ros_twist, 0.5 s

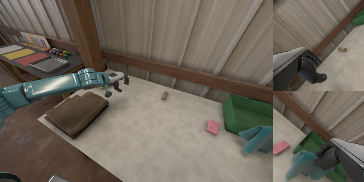R 504 -440 191, 6 -2 -100, 96 -25 7, 4, tips 9 40 123, 21 56 125, 5 62 126. L 563 239 194, 35 -12 -93, -87 32 -37, 39, tips 15 -20 124, 21 -74 125, 4 -74 125. Base. Head 18 42. Camera 144 25 579, 71 23 -67, 31 -95 0

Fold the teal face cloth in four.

right_twist: {linear: {x: 0.000, y: 0.000, z: 0.000}, angular: {x: 0.00, y: 0.00, z: 0.00}}
right_gripper: {position: 0.000}
right_thumb: {thumb_x: 0.000, thumb_y: 0.000, thumb_z: 0.000}
right_index: {index_x: 0.000, index_y: 0.000, index_z: 0.000}
right_middle: {middle_x: 0.000, middle_y: 0.000, middle_z: 0.000}
left_twist: {linear: {x: 0.000, y: 0.000, z: 0.000}, angular: {x: 0.00, y: 0.00, z: 0.00}}
left_gripper: {position: 0.039}
left_thumb: {thumb_x: 0.000, thumb_y: 0.000, thumb_z: 0.000}
left_index: {index_x: 0.000, index_y: 0.000, index_z: 0.000}
left_middle: {middle_x: 0.000, middle_y: 0.000, middle_z: 0.000}
cmd_vel: {linear: {x: 0.001, y: -0.116}, angular: {z: 0.174}}
head: {pan: 0.00, tilt: 0.00}
